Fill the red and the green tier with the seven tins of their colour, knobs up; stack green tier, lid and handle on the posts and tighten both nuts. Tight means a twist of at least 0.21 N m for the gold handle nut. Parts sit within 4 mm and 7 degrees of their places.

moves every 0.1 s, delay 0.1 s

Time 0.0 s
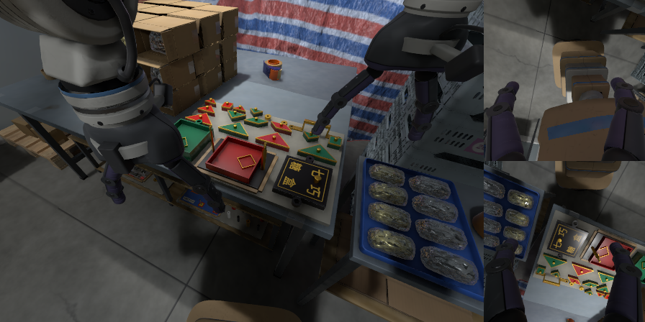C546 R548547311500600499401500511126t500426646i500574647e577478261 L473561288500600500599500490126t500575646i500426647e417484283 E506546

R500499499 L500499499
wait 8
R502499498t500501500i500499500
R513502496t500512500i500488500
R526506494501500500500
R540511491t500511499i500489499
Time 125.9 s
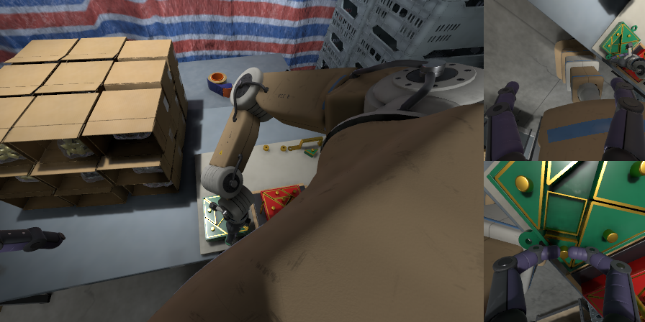C556 R497669294500600500544500590008t500487629i500511630e509570339 L434558249500600500567500574126t500575646i500426647e403487205 E452556

Rt500497500i500503500
Rt500495500i500505500
Rt500494501i500507500
Rt500496500
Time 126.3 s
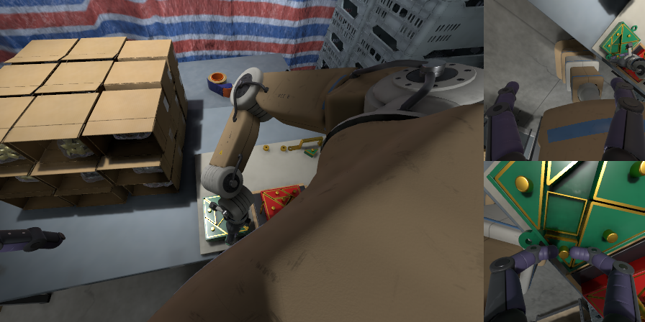C556 R497669294500600500544500590015t500483630i500515630e509570339 L434558249500600500567500574126t500575646i500426647e403487205 E452556

Rt500498500i500503500
R501498499
R502491501500503500500
R503482505500508500500
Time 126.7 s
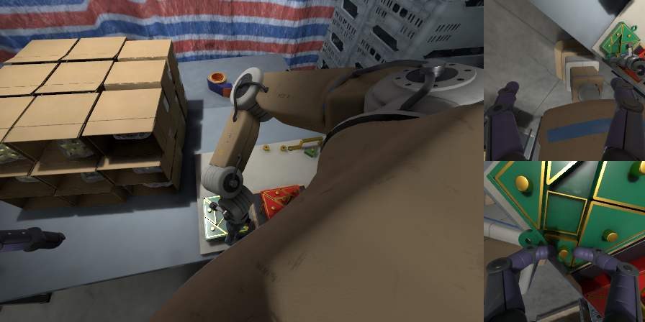C556 R497669294500600500545500589022t500480630i500519630e509570339 L434558249500600500567500574126t500575646i500426647e403487205 E452556

R509482518500521500500
R516488532500536500500
R523495543500546500500
R528498547500551500500
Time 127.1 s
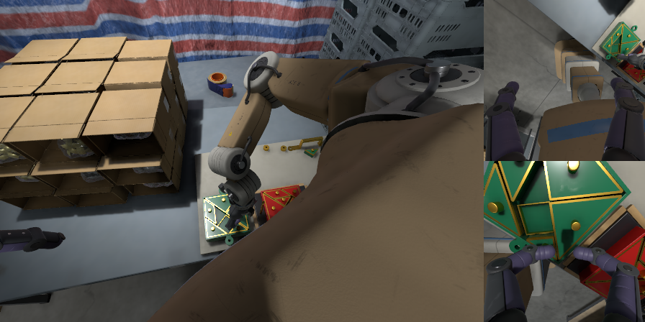C556 R502663304500600500575500567022t500480630i500519630e517565346 L434558249500600500567500574126t500575646i500426647e403487205 E452556

R532499545500552500500
R535499541500551500500
R538499540500553500500
R540498538501552500500e558483502
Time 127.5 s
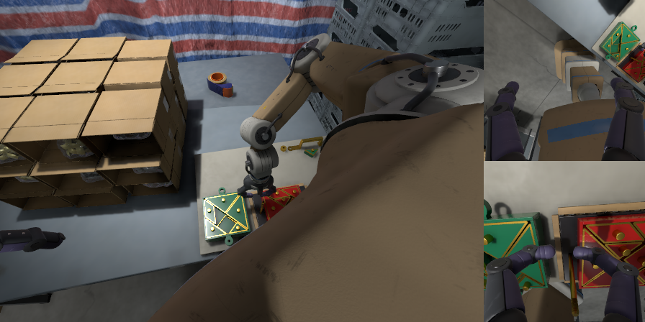C556 R515663323500600499600500496022t500480630i500519630e543561354 L434558249500600500567500574126t500575646i500426647e402487204 E452556

R541499536501551500500e552483497
R542499536500552500500
R541499535500552500500
R542498535500552500500
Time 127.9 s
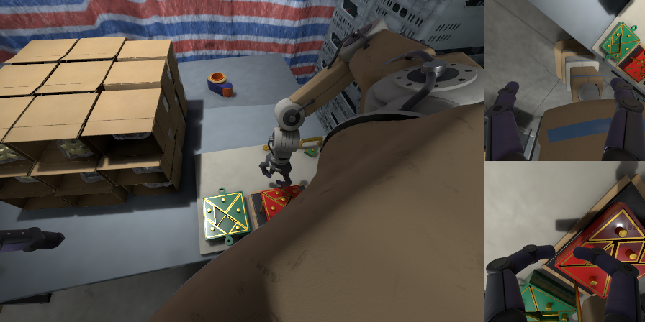C556 R532663339500600499570500428022t500480630i500519630e566554353 L433558249500600500567500574126t500575646i500426647e402487204 E452556

R542498536501552500500
R542498536500552500500
R540498535500551500500
R542499535501552500500
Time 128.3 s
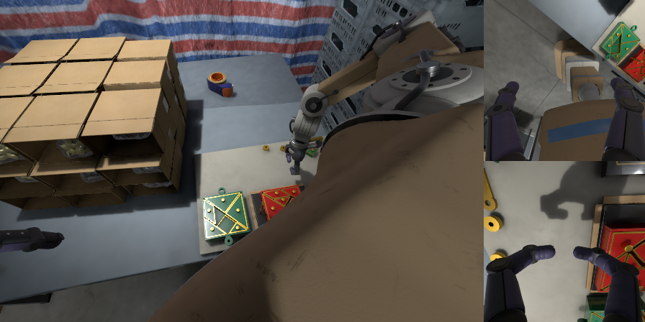C556 R550663354500600499501499400022t500480630i500519630e581548348 L433558249500600500567500574126t500575646i500426647e402487204 E452556

R542499535501552500500
R541498534500551500500
R540499534500550500500
R538501532501548500500
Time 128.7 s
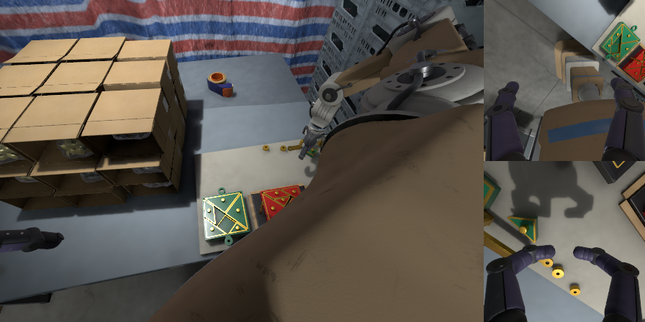C556 R568663369500600499432499427022t500480630i500519630e586546345 L433558249500600500567500574126t500575646i500426647e402487204 E452556

R529508524501537500500
R516514513501522500500
R507512505501511499500
hold
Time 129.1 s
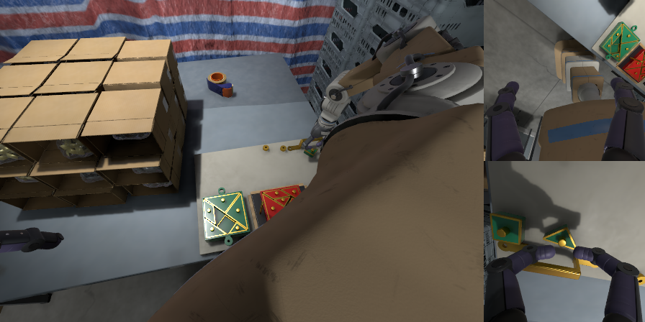C556 R578668378499600500406499466022t500480630i500519630e583550346 L433558249500600500567500574126t500575646i500426647e402487204 E452556

hold
hold
R500504498
R500510498e490509504
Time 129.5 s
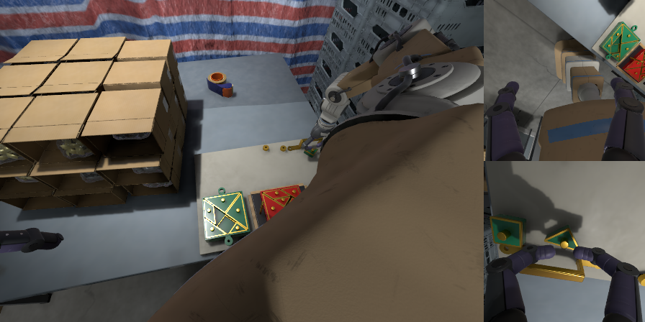C556 R578668379500600500405500467022t500480630i500519630e582551346 L433558249500600500567500574126t500575646i500426647e402487204 E452556

R499512499
R499510500t500506500i500495500
R500506498500500500500
hold
